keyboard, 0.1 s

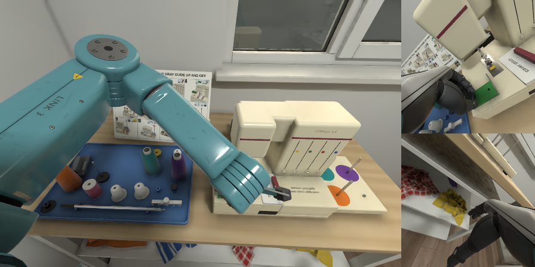R 432 655 20, 0 100 0, 37 0 93, 96, tips 15 -12 123, 21 106 124, 4 106 125. L 61 417 246, 0 100 -1, 10 -1 -99, 14, tips 16 -32 124, 23 -61 125, 6 -62 125. Base. Head 22 42. Camera 1333, 0 67 75, 100 0 0

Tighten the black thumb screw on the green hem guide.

L> a1 e11 x14 thumb 0 2 1 index 1 -1 1 middle 0 -1 1
